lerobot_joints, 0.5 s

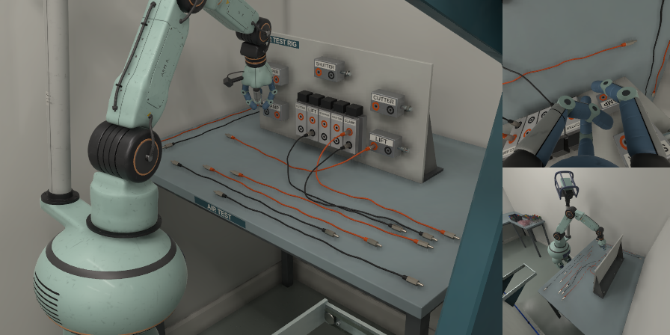R joints -16 20 94 5 43 -30, 523 180 149, 19 16 -97, 71 65 25, 26, tips 0 28 102, 15 9 147, -15 8 146. Torso joints 249. Base. Camera -644 -1115 778, 59 68 -43, 74 -67 -4
{"j1.pos": -16.2, "j2.pos": 20.5, "j3.pos": 94.2, "j4.pos": 5.2, "j5.pos": 43.3, "j6.pos": -30.0, "grip.pos": 18, "thumb_x.pos": 0.0, "thumb_y.pos": 28.0, "thumb_z.pos": 102.4, "index_x.pos": 15.2, "index_y.pos": 8.8, "index_z.pos": 146.8, "middle_x.pos": -15.3, "middle_y.pos": 8.3, "middle_z.pos": 146.1, "t1.pos": 249.4, "forward.pos": 0.0, "left.pos": 0.0, "turn_left.pos": 0.0}

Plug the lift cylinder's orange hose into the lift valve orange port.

{"j1.pos": -21.6, "j2.pos": 28.1, "j3.pos": 81.3, "j4.pos": 2.9, "j5.pos": 55.2, "j6.pos": -42.7, "grip.pos": 18, "thumb_x.pos": 0.0, "thumb_y.pos": 28.0, "thumb_z.pos": 101.8, "index_x.pos": 14.9, "index_y.pos": 8.9, "index_z.pos": 146.1, "middle_x.pos": -15.2, "middle_y.pos": 8.3, "middle_z.pos": 146.1, "t1.pos": 249.4, "forward.pos": 0.1, "left.pos": 0.0, "turn_left.pos": 0.0}
